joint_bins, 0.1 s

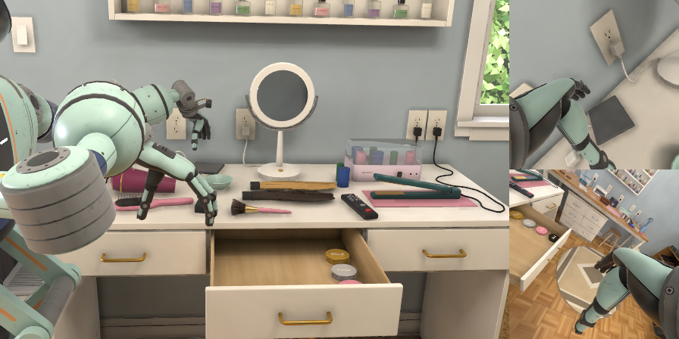R joints 99 38 -80 135 -113 102 -84, 433 -96 982, 1 1 -100, 100 -7 1, 96, tips 15 -12 123, 21 106 124, 4 106 125, -13 107 122. L joints 24 66 8 67 30 -81 48, 451 795 866, 5 -1 -100, -27 -96 0, 96, tips 15 25 115, 21 -119 116, 4 -120 117, -13 -120 113. Torso joints 303. Camera 501 -935 1336, 7 95 -31, 100 -7 2

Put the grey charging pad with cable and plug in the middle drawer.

128 128 128 128 129 129 129 255 128 128 128 128 128 128 128 128 128 128 128 128 125 128 130 130 129 128 129 255 128 128 128 128 128 128 128 128 128 128 128 128 128
